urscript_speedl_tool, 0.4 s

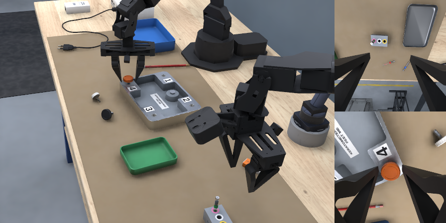R -79 649 1072, 1 100 0, -100 1 -8, 39. L 157 521 549, -3 100 -4, 34 -3 -94, 66. Camera 1552, 3 58 81, 100 -5 0

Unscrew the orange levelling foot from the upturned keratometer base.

speedl(in_tool([0.000, 0.000, 0.000, 0.00, 0.00, 1.79]), a=5) # right
rq_move(123) # right
speedl(in_tool([0.000, 0.000, 0.000, 0.00, 0.00, 0.00]), a=5) # left
rq_move(0) # left
